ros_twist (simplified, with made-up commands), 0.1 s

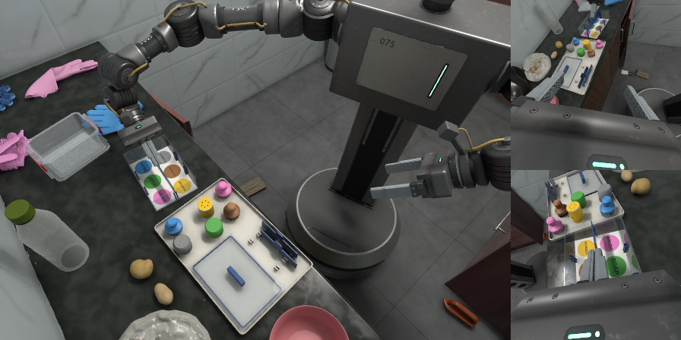R 542 -517 80, 33 74 -59, 91 -42 0, 1. L 434 61 283, 18 -78 -59, -92 7 -38, 110. Camera 896 26 848, -50 -30 -81, -51 86 0

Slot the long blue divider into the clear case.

right_twist: {linear: {x: 0.001, y: 0.000, z: -0.039}, angular: {x: 0.00, y: 0.00, z: 0.00}}
right_gripper: {position: 0.000}
left_twist: {linear: {x: 0.000, y: 0.000, z: 0.000}, angular: {x: 0.00, y: 0.00, z: 0.00}}
left_gripper: {position: 0.110}
